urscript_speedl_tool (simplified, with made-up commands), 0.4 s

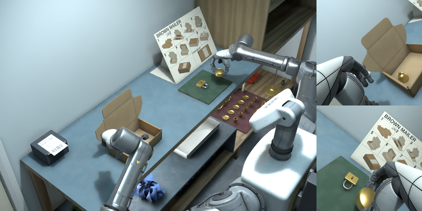R 297 1184 1692, -1 100 2, -78 -2 62, 44, tips 13 19 134, 25 78 135, 6 80 135, -11 46 60. L -197 1117 1064, -10 99 14, 54 17 -82, 40, tips 14 -22 134, 26 -79 135, 7 -79 135, -11 -43 71. Base. Camera 1289, -1 64 77, 100 2 0

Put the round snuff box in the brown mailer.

right: speedl(in_tool([0.213, 0.028, -0.019, 0.00, 0.03, -0.09]), a=5)
right: rq_move(183)
right: set_thumb([0.000, 0.000, 0.000])
right: set_index([0.000, 0.000, 0.000])
right: set_middle([0.000, 0.000, 0.000])
right: set_ring([0.000, 0.000, 0.000])
left: speedl(in_tool([0.000, 0.000, 0.000, 0.00, 0.00, 0.00]), a=5)
left: rq_move(156)
left: set_thumb([0.000, 0.000, 0.000])
left: set_index([0.000, 0.000, 0.000])
left: set_middle([0.000, 0.000, 0.000])
left: set_ring([0.000, 0.000, 0.000])
set_base([0.000, 0.000, 0.000])
